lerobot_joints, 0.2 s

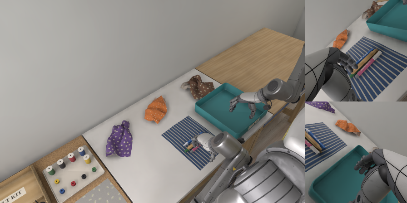R joints 81 76 -141 144 -15 -57 120, 403 -250 920, 0 1 -100, 97 23 0, 79, tips 11 4 134, 25 101 136, 6 99 135, -11 99 131. L joints 15 24 -69 137 -12 -102 62, 378 35 886, 0 -2 -100, -98 19 0, 79, tips 11 -4 134, 25 -99 136, 7 -99 135, -11 -99 131. Torso joints 791. Base. Camera 46 549 1783, 58 -41 -70, -62 -79 -5
{"right_j1.pos": 80.9, "right_j2.pos": 75.9, "right_j3.pos": -141.2, "right_j4.pos": 144.0, "right_j5.pos": -15.4, "right_j6.pos": -57.5, "right_j7.pos": 119.7, "right_grip.pos": 77, "right_thumb_x.pos": 11.0, "right_thumb_y.pos": 4.3, "right_thumb_z.pos": 133.9, "right_index_x.pos": 24.9, "right_index_y.pos": 100.6, "right_index_z.pos": 135.9, "right_middle_x.pos": 6.1, "right_middle_y.pos": 99.2, "right_middle_z.pos": 135.5, "right_ring_x.pos": -11.1, "right_ring_y.pos": 98.9, "right_ring_z.pos": 131.1, "left_j1.pos": 14.7, "left_j2.pos": 23.7, "left_j3.pos": -69.0, "left_j4.pos": 136.9, "left_j5.pos": -11.8, "left_j6.pos": -101.6, "left_j7.pos": 62.4, "left_grip.pos": 76, "left_thumb_x.pos": 11.0, "left_thumb_y.pos": -4.1, "left_thumb_z.pos": 134.0, "left_index_x.pos": 24.5, "left_index_y.pos": -99.2, "left_index_z.pos": 135.7, "left_middle_x.pos": 6.7, "left_middle_y.pos": -99.0, "left_middle_z.pos": 135.5, "left_ring_x.pos": -11.3, "left_ring_y.pos": -99.5, "left_ring_z.pos": 131.4, "t1.pos": 791.0, "forward.pos": 0.0, "left.pos": 0.0, "turn_left.pos": 0.0}

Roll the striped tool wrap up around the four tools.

{"right_j1.pos": 80.9, "right_j2.pos": 71.6, "right_j3.pos": -139.6, "right_j4.pos": 144.0, "right_j5.pos": -13.0, "right_j6.pos": -60.5, "right_j7.pos": 121.8, "right_grip.pos": 61, "right_thumb_x.pos": 13.0, "right_thumb_y.pos": 14.3, "right_thumb_z.pos": 133.9, "right_index_x.pos": 24.9, "right_index_y.pos": 93.5, "right_index_z.pos": 135.9, "right_middle_x.pos": 6.1, "right_middle_y.pos": 88.2, "right_middle_z.pos": 135.5, "right_ring_x.pos": -11.1, "right_ring_y.pos": 87.9, "right_ring_z.pos": 131.2, "left_j1.pos": 14.4, "left_j2.pos": 24.9, "left_j3.pos": -67.1, "left_j4.pos": 136.8, "left_j5.pos": -10.6, "left_j6.pos": -99.9, "left_j7.pos": 62.8, "left_grip.pos": 59, "left_thumb_x.pos": 13.0, "left_thumb_y.pos": -14.1, "left_thumb_z.pos": 134.0, "left_index_x.pos": 24.5, "left_index_y.pos": -89.2, "left_index_z.pos": 135.7, "left_middle_x.pos": 6.7, "left_middle_y.pos": -88.0, "left_middle_z.pos": 135.5, "left_ring_x.pos": -11.3, "left_ring_y.pos": -88.5, "left_ring_z.pos": 131.4, "t1.pos": 789.3, "forward.pos": -0.1, "left.pos": -0.1, "turn_left.pos": 0.0}
